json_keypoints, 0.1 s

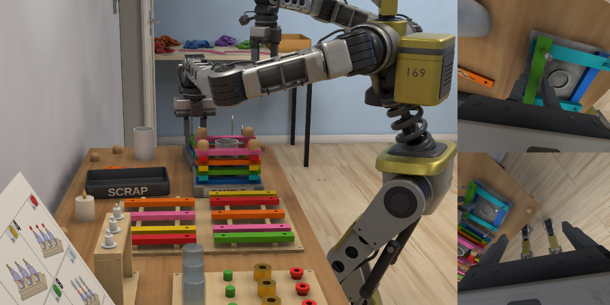R 402 -30 243, 0 0 -100, 0 -100 0, 110. L 494 211 60, 0 0 -100, -74 -67 0, 32. Base. Camera -416 1614 509, 48 -83 -28, -87 -50 1
{"right": {"points": [402.4, -30.3, 362.9, 402.4, 34.8, 242.9, 402.3, -95.2, 242.9]}, "left": {"points": [494.2, 210.8, 180.3, 474.6, 193.6, 60.3, 513.0, 228.3, 60.2]}, "base": [0.0, 0.0, 0.000]}

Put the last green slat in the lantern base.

{"right": {"points": [402.4, -30.3, 363.1, 402.4, 34.8, 243.1, 402.3, -95.2, 243.1]}, "left": {"points": [494.1, 210.8, 187.3, 474.6, 193.6, 67.3, 513.0, 228.3, 67.2]}}
